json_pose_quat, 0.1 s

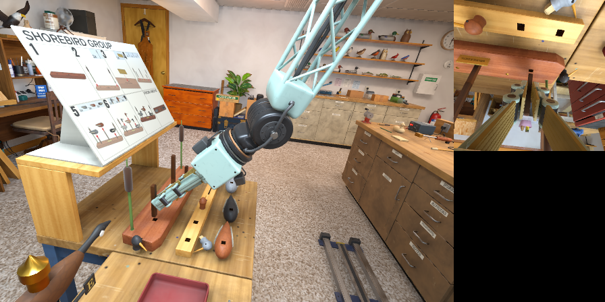R 1000 -252 903, 71 1 -71, -1 100 0, 10. Camera 780 215 1254, 12 -92 -37, -98 -17 9
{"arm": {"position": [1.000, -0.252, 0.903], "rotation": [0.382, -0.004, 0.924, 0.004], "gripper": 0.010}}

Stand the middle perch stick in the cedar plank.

{"arm": {"position": [1.000, -0.252, 0.894], "rotation": [0.383, -0.005, 0.924, 0.004], "gripper": 0.000}}
